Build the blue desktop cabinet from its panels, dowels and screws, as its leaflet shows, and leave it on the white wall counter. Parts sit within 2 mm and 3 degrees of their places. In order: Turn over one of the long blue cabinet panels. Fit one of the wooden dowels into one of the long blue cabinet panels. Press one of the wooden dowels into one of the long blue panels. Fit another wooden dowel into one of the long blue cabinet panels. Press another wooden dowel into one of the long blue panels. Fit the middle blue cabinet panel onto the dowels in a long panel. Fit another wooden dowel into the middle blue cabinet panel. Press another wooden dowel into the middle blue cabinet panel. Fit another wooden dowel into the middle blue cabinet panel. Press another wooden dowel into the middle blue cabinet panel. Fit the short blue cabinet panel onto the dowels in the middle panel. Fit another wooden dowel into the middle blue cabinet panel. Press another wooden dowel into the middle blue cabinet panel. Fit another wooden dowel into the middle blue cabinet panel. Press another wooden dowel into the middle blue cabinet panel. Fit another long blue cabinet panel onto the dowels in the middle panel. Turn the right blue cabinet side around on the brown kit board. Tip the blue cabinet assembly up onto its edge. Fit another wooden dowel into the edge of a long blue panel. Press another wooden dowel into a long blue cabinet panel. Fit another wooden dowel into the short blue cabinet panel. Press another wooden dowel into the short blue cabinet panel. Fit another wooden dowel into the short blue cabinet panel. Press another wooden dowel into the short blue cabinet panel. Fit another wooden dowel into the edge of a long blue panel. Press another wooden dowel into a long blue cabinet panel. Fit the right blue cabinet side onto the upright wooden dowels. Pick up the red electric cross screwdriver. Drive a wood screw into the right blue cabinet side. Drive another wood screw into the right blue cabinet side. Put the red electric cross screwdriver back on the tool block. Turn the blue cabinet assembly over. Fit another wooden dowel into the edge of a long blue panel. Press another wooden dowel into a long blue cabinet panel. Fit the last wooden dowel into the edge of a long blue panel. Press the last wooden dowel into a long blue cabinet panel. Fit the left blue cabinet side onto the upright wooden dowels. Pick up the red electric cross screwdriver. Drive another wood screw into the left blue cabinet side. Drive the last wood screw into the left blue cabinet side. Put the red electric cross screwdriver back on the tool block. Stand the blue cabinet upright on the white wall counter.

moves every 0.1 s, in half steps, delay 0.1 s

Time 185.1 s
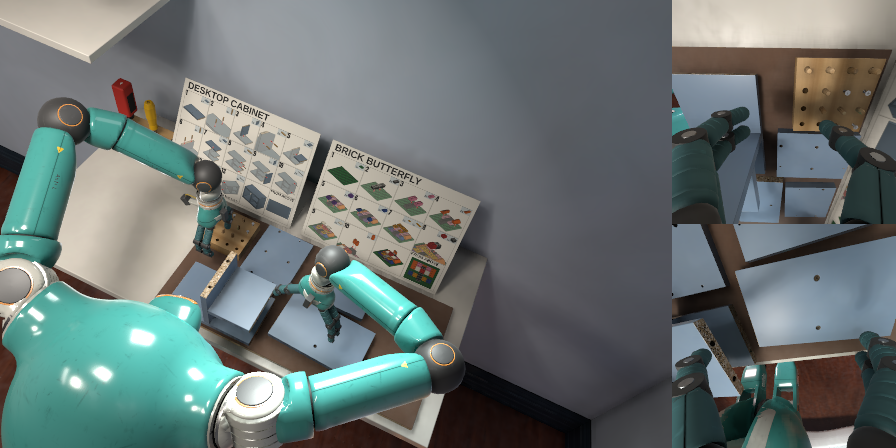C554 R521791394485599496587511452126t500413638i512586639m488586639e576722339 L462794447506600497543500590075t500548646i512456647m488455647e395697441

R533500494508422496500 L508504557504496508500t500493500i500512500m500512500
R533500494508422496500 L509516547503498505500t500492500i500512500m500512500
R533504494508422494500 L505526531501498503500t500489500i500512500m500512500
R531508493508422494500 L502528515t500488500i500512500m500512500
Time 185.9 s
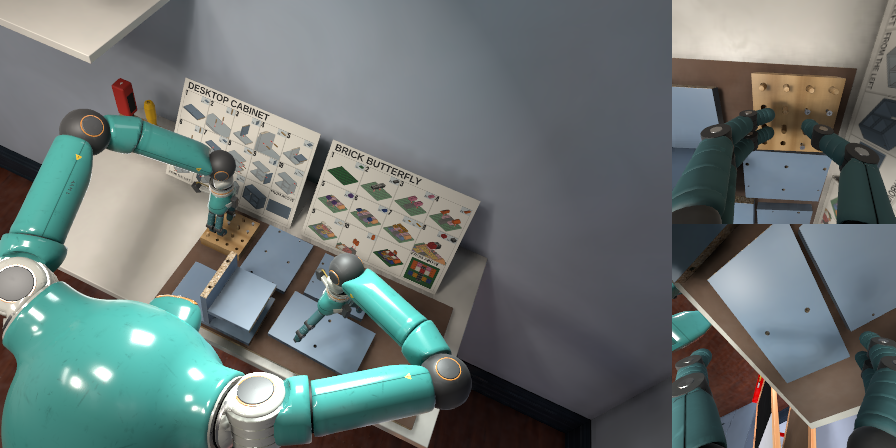C554 R536794391497600497577504563126t500413638i512586639m488586639e578721332 L464801461500600500540500591027t500527646i512483647m488482647e402704443

R518510495505454497500 Lt500497499i500506499m500506499
R512512495503466499500 Lt500497500i500501500m500501500
R509506499503480499500 Lt500495499i500502499m500502499
R504502499500492500500 Lt500493498i500503498m500503498
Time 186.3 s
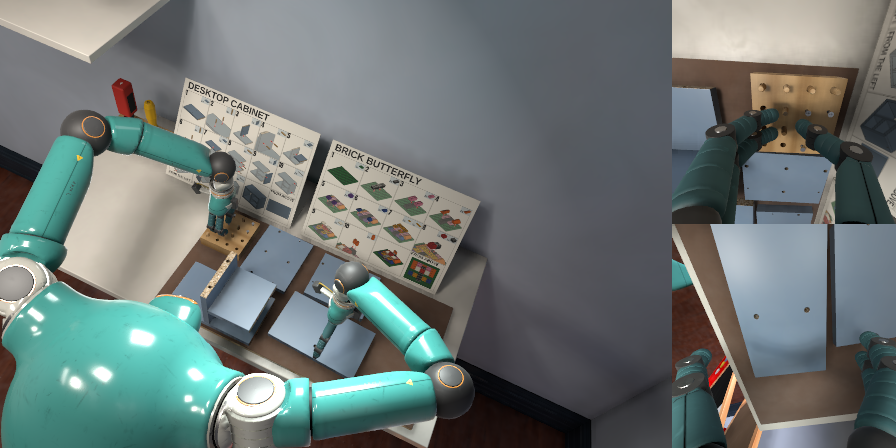C554 R540797390499600500549500587126t500413638i512586639m488586639e579721328 L464802461500600500540500591017t500520645i512487646m488487646e402705443

Lt500499500i500499500m500499500
R500500500500500500500 Lt500499500i500501500m500501500
Lt500497500i500503500m500503500
L500504500t500496499
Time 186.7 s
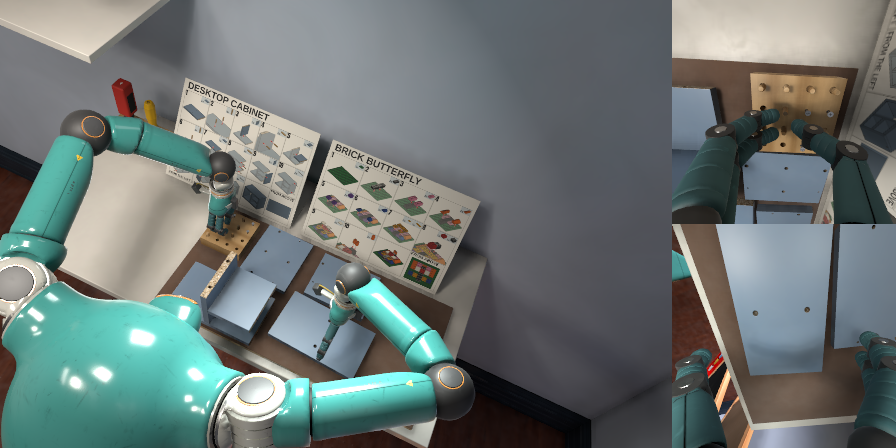C554 R540797390499600500546500589126t500413638i512586639m488586639e579721328 L464801461501600500540500591012t500516645i512487646m488488646e402705443

L501510503t500501501i500498501m500498501
L503516503501498503500t500502501i500496501m500496501
L503520503
L502520501
